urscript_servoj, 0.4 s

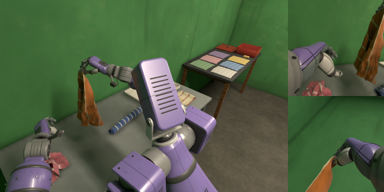R joints 124 28 -55 108 29 -58 56, 595 37 1321, 76 42 -50, 44 24 87, 0, tips 15 39 125, 21 50 126, 4 49 125, -12 47 122. L joints 110 84 -67 119 84 -30 53, 546 236 1112, 35 -65 -67, -91 -9 -39, 52, tips 15 -14 125, 21 -81 126, 4 -81 125, -12 -81 121. Torso joints 370. Base. Camera -134 419 1702, 53 -64 -56, -75 -67 5
servoj([2.1577, 0.4855, -0.9652, 1.8831, 0.4992, -1.0190, 0.9711]) # right
rq_move(255) # right
set_thumb([0.015, 0.039, 0.125]) # right
set_index([0.021, 0.050, 0.126]) # right
set_middle([0.004, 0.049, 0.125]) # right
set_ring([-0.012, 0.047, 0.122]) # right
servoj([1.9272, 1.4698, -1.1723, 2.0704, 1.4672, -0.5170, 0.9165]) # left
rq_move(117) # left
set_thumb([0.015, -0.014, 0.125]) # left
set_index([0.021, -0.081, 0.126]) # left
set_middle([0.004, -0.081, 0.125]) # left
set_ring([-0.012, -0.081, 0.121]) # left
set_torso([0.370])
set_base([0.000, 0.000, 0.0000])

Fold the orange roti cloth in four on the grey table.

set_thumb([0.019, 0.076, 0.107]) # right
set_index([0.018, 0.029, 0.116]) # right
set_middle([0.005, 0.040, 0.120]) # right
servoj([1.8151, 1.5240, -1.2249, 2.0597, 1.6932, -0.4385, 0.8765]) # left
rq_move(100) # left
set_thumb([0.015, -0.010, 0.125]) # left
set_index([0.021, -0.083, 0.126]) # left
set_middle([0.004, -0.083, 0.125]) # left
set_ring([-0.012, -0.084, 0.121]) # left
